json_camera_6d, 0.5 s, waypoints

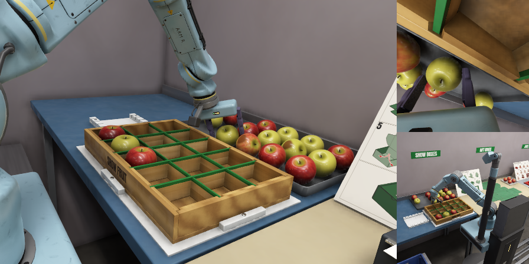R 45 3 851, 24 87 43, -95 13 28, 72. Base. Camera 299, 8 -95 -30
{"arm": {"position": [0.045, 0.003, 0.851], "rotation": [-0.184, 0.477, -0.860, -0.952, 0.131, 0.276], "gripper": 0.072}, "base": [0.000, 0.000, 0.000]}

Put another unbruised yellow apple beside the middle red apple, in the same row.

{"arm": {"position": [0.046, 0.006, 0.852], "rotation": [-0.183, 0.478, -0.859, -0.952, 0.131, 0.276], "gripper": 0.062}, "base": [0.000, 0.000, 0.000]}
